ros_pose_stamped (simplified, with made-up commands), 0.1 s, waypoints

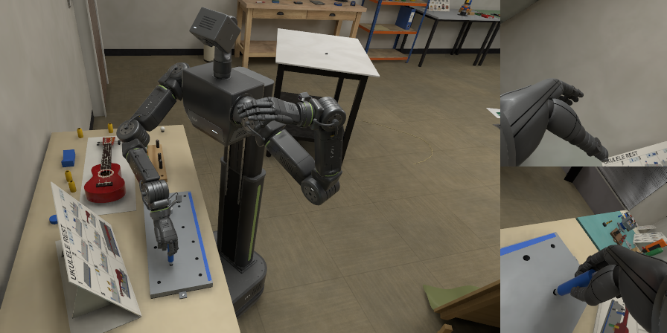R 458 219 919, 7 1 -100, 26 97 3, 12, tips 14 26 105, 21 51 105, 6 49 106, -8 36 47, -18 35 43. L 312 383 1432, 56 -64 -53, -66 4 -75, 81, tips 13 10 103, 18 -89 104, 3 -90 105, -11 -90 102, -24 -88 86. Base. Camera 900 891 1844, -62 -52 -58, -69 72 9
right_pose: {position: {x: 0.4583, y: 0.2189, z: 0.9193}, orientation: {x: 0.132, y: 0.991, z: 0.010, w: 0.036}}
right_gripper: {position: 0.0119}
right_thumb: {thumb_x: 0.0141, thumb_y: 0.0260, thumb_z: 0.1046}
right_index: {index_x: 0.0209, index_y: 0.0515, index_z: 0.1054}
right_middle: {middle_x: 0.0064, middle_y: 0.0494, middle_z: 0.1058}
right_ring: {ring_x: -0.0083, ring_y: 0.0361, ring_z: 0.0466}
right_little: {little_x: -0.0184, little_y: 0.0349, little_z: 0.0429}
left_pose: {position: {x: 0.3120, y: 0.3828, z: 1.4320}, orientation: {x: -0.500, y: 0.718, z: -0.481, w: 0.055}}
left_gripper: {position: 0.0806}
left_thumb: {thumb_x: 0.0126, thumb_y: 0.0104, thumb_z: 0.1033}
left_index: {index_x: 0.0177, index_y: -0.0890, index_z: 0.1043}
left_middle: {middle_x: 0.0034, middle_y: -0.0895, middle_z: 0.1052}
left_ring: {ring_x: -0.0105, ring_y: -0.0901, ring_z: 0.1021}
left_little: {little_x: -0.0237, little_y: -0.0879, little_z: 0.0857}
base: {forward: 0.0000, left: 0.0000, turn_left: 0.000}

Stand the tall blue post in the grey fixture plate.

right_pose: {position: {x: 0.4575, y: 0.2186, z: 0.9097}, orientation: {x: 0.132, y: 0.991, z: 0.007, w: 0.028}}
right_gripper: {position: 0.0000}
right_thumb: {thumb_x: 0.0164, thumb_y: 0.0468, thumb_z: 0.0966}
right_index: {index_x: 0.0176, index_y: 0.0404, index_z: 0.1009}
right_middle: {middle_x: 0.0048, middle_y: 0.0387, middle_z: 0.1007}
right_ring: {ring_x: -0.0084, ring_y: 0.0355, ring_z: 0.0472}
right_little: {little_x: -0.0178, little_y: 0.0340, little_z: 0.0438}
left_pose: {position: {x: 0.3121, y: 0.3825, z: 1.4320}, orientation: {x: -0.500, y: 0.720, z: -0.478, w: 0.053}}
